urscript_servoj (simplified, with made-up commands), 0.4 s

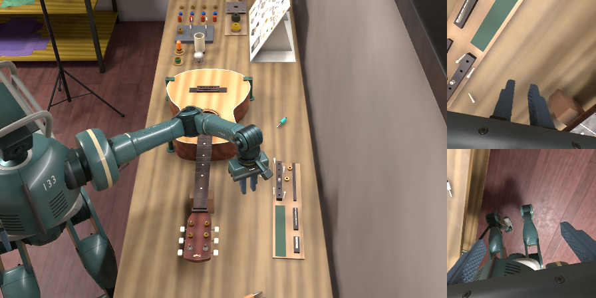R joints 155 34 -111 99 -36 101 -120, 324 -140 1132, 0 0 -100, 0 -100 0, 110. L joints -59 77 83 96 -95 115 -13, 279 588 911, -1 0 -100, -11 -99 0, 21. Torso joints 249. Base. Camera 1218 15 2132, -64 34 -69, 48 88 -2
right: servoj([2.7060, 0.5930, -1.9383, 1.7265, -0.6278, 1.7709, -2.0883])
right: rq_move(0)
left: servoj([-1.0225, 1.3522, 1.4491, 1.6831, -1.6508, 2.0010, -0.2320])
left: rq_move(207)
set_torso([0.249])
set_base([0.000, 0.000, 0.0000])

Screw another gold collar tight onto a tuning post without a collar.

right: servoj([2.7061, 0.5916, -1.9380, 1.7233, -0.6273, 1.7731, -2.0891])
left: servoj([-0.9403, 1.3519, 1.3681, 1.3364, -1.8169, 1.9395, 0.1428])
set_torso([0.248])
set_base([0.000, 0.000, -0.0001])
